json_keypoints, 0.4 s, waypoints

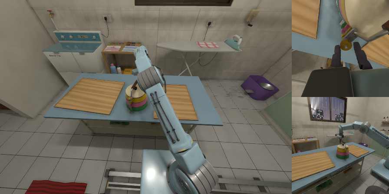R 674 248 194, -1 0 -100, -59 81 0, 31. Base. Camera 20 188 674, 67 3 -74, 4 -100 0
{"arm": {"points": [674.9, 248.1, 313.6, 688.8, 227.1, 193.6, 659.0, 268.2, 193.7]}, "base": [0.0, 0.0, 0.000]}

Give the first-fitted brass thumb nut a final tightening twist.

{"arm": {"points": [645.5, 236.7, 384.9, 665.2, 208.4, 264.8, 624.1, 264.7, 265.0]}, "base": [0.0, -0.1, 0.000]}
